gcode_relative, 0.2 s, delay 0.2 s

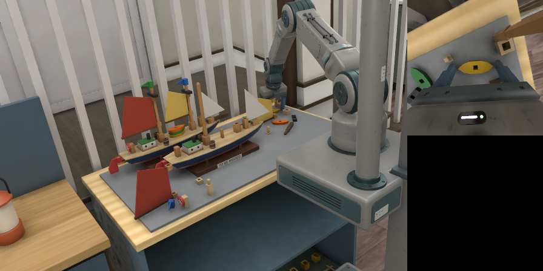R 678 -235 25, 20 -6 -98, -32 -95 0, 87. Base. Camera -566 868 703, 78 -46 -42, -55 -82 -13

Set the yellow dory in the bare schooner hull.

G91 G1 X-0.1 Y0.0 Z0.1 A0.0 B0.0 C0.0 S64.1
